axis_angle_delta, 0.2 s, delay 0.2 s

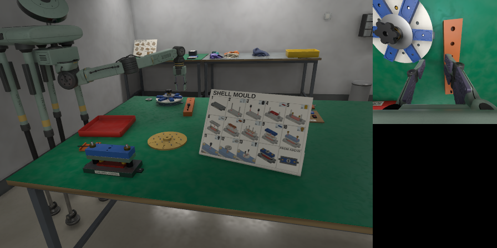R 715 482 133, 0 0 -100, 97 24 0, 44. Base. Camera 1462 -1042 552, -39 84 -38, 91 41 -5

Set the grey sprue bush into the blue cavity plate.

position: 0.0 0.0 0.0
base: 1.9 4.3 -9.2
